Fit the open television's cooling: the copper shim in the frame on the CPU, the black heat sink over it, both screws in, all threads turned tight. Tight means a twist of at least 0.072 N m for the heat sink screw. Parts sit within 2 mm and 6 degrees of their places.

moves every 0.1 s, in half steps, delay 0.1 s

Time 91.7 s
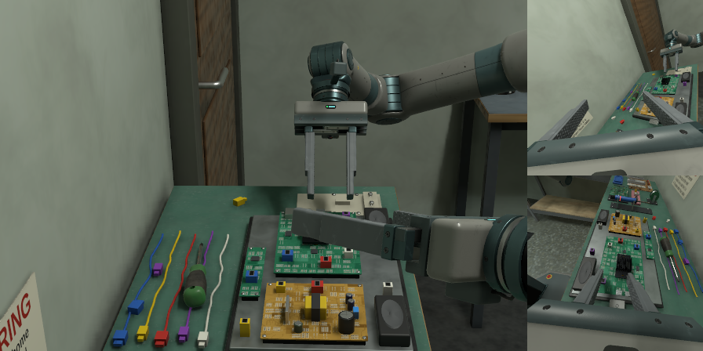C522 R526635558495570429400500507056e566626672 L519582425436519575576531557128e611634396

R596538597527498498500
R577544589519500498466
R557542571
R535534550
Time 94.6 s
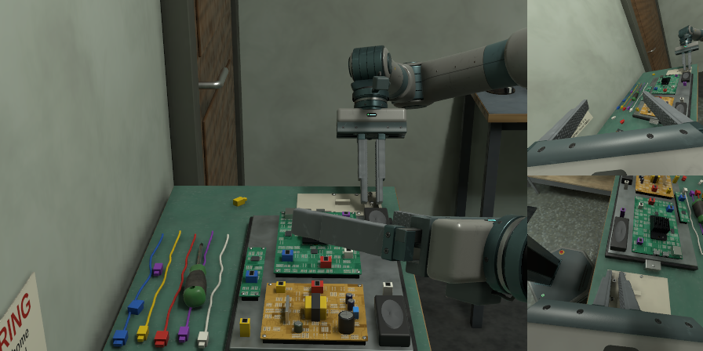C522 R545649579497582443400500506014e582625689 L519582425436519575576531557128e611634396

R501498502500500500496
hold
R501498502500500500497
hold
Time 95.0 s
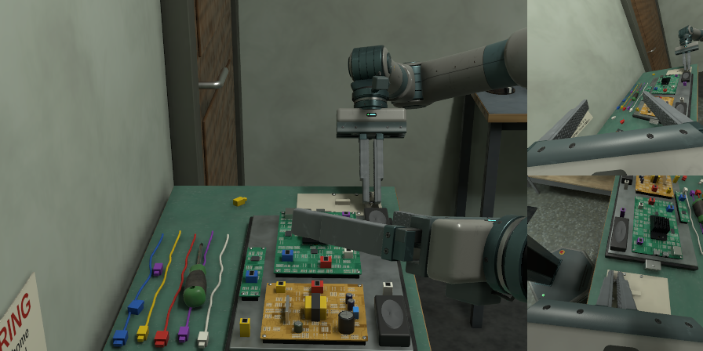C522 R545649579497582443400500506009e582625689 L519582425436519575576531557128e611634396

R502500500
hold
R504496501
R504490501
R502482500
R502474500
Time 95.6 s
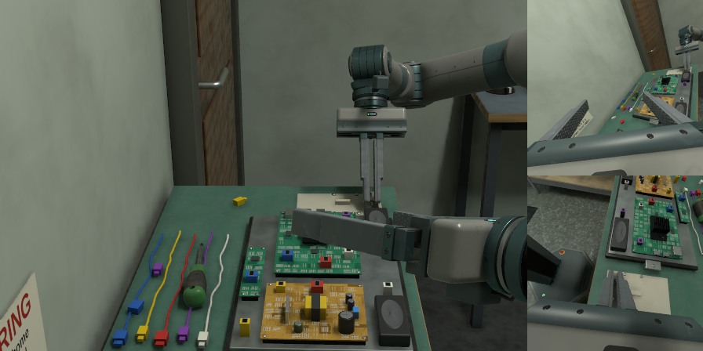C522 R546648579497582443400500506008e582625689 L519582425436519575576531557128e611634396

R497466495
R493460486
R482452465
R468448443
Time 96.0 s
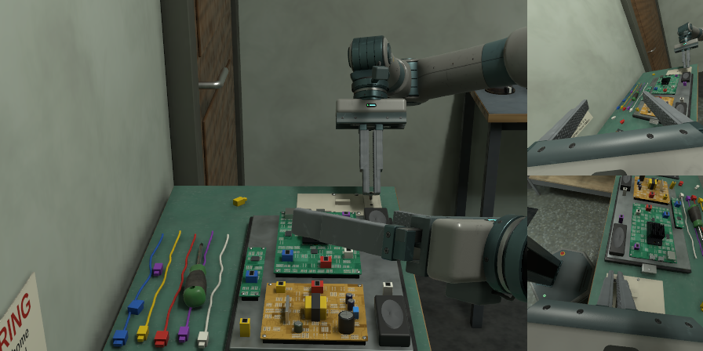C522 R545643578497582443400500506008e579623688 L519582425436519574576531557128e611634396

R452452418
R441460403
R431472395
R427480392
